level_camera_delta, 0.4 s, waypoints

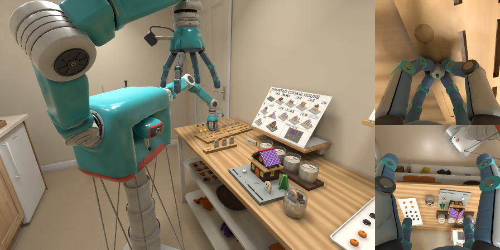R 0 67 501, 0 100 0, 35 0 94, 126, tips 0 -73 123, 72 0 123, 0 72 123, -72 0 123. L 174 567 1467, 0 100 0, 87 0 -49, 20, tips 0 17 123, 17 0 124, 0 -16 124, -16 0 123. Base. Camera 598, -2 33 94, 100 5 0

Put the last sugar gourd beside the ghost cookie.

R500500500500500500500 L500501500500500500483t500495498i492500497m500509497r506500497 B500500500
